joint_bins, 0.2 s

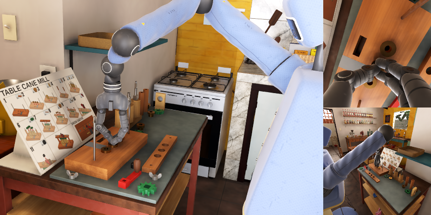R joints 125 3 -113 102 -63 31 -23, 658 160 81, -1 -1 -100, -85 -53 2, 0, tips 0 -4 174, 15 5 177, -15 6 176. Torso joints 512. Base. Camera -29 1018 573, 47 -82 -32, -85 -52 6

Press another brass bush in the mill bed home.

128 127 125 128 131 128 129 0 128 130 127 128 127 127 128 128 128 127 128 128 128
